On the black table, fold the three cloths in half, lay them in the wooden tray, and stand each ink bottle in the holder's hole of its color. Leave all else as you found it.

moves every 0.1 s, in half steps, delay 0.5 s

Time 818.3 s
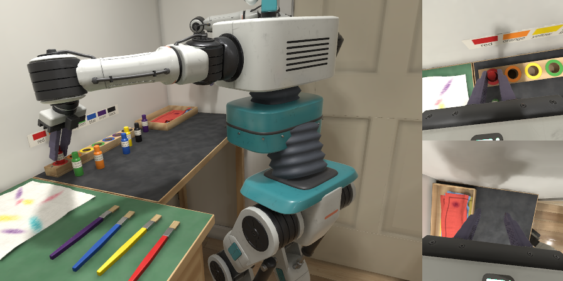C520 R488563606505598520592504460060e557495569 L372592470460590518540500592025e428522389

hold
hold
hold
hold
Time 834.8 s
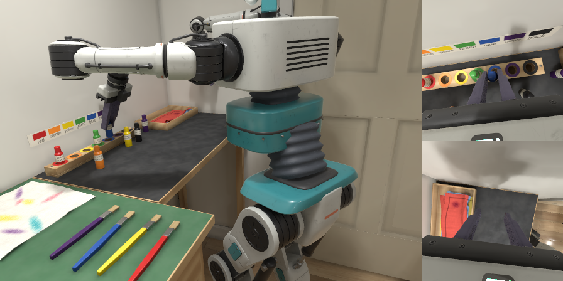C520 R488563606505598520592504460060e557495568 L394584520460590517540501592025e415516434

hold
L500502500
L499506502
L497510500
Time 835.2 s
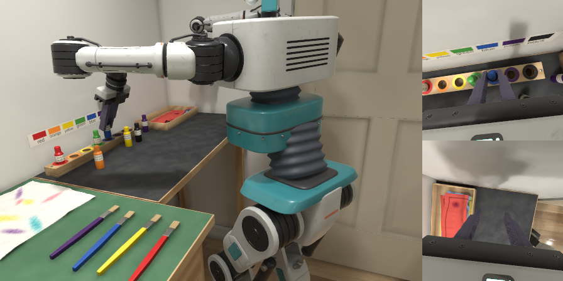C520 R488563606505598520592504460060e557495569 L394586521460590517540501592025e415516435

L500510500
L501512498
L500512500
L500512500
L500510500
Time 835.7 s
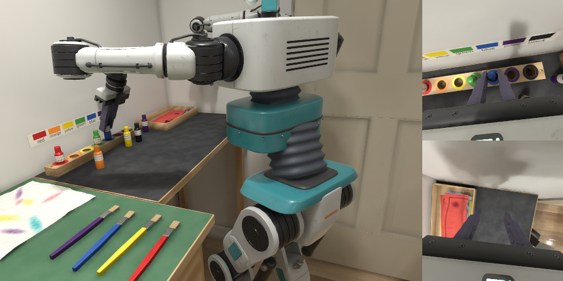C520 R488563606505598520592504460060e557495569 L393587521460590517540500592025e415517435

L500510500
L500510500
L500512500
L500512500
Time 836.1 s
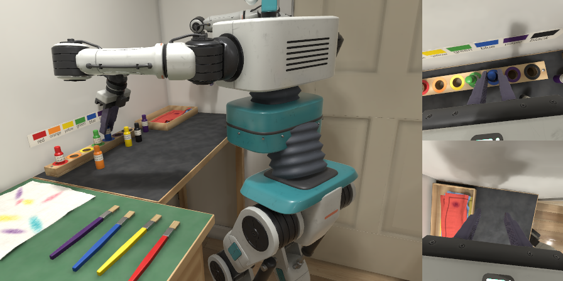C520 R488563606505598520592504460060e557495569 L393589521460590517540500592025e415518435

L500512500
L500510500
L500508500
hold
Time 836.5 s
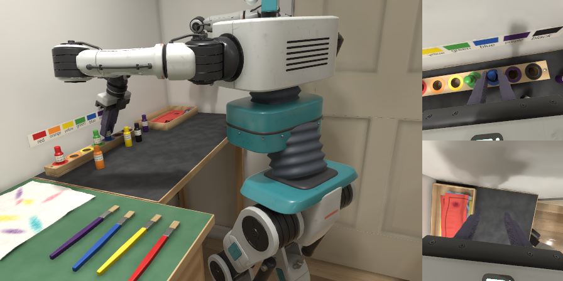C520 R488563606505598520592504460060e557495569 L393592521460590517540500592025e415519436

L500502500
hold
hold
hold
